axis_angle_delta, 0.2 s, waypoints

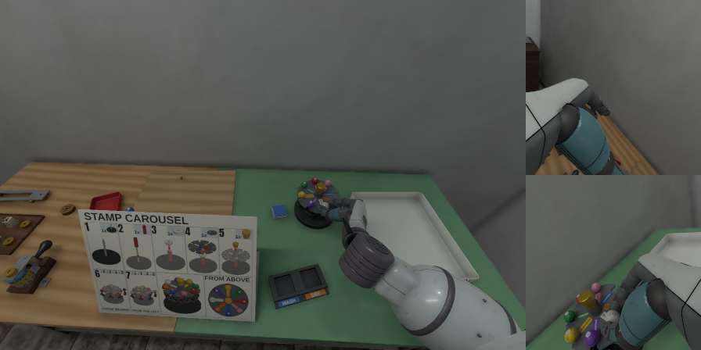R 536 -313 123, 77 28 -57, 32 -95 -4, 10, tips 22 35 153, 24 76 155, 9 56 78. L 536 504 559, 54 -55 -64, -69 -72 5, 83, tips 21 14 152, 22 -126 154, 8 -54 93. Base. Head -13 45. Camera 178 -18 678, 69 -16 -71, -22 -97 0

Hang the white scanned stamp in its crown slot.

right position: -0.1 -0.4 -0.2; rotation: -0.21 0.27 -0.94 0.2; gripper: 0.0; thumb: 0.1 1.0 -0.2; index: 0.2 -0.9 -0.3; middle: 0.0 0.0 0.0
left position: 0.0 0.0 0.0; gripper: 8.4; thumb: 0.0 0.0 0.0; index: 0.0 -0.4 -0.2; middle: 0.0 0.0 0.0
base: 0.0 0.0 0.0
